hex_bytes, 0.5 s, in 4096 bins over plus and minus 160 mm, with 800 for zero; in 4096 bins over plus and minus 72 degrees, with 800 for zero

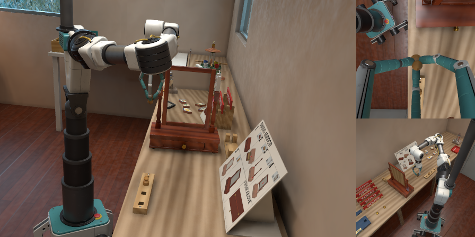R -77 497 1392, 1 100 0, 85 -1 -52, 11, tips 0 -9 198, 11 7 200, -10 7 199. Base. Camera 784, 4 39 92, 100 -9 0

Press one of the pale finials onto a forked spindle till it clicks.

C3A6514DF8027FD5F3C77800800800800800800800800800800800800
